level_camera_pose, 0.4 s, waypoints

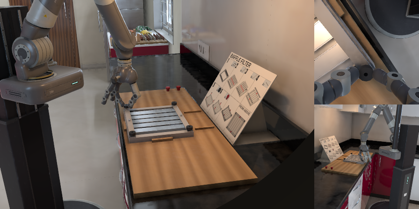R -156 509 1365, -3 100 1, -88 -4 46, 20, tips 0 -24 175, 30 101 174, 0 19 178, -30 95 176. Base. Camera 586, -1 36 93, 100 3 0
R461627591497600501412496546020t500500500i500500500m500500500r500500500 B500500500

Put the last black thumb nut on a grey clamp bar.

R461628591497600502412496547006t500507498m500489497
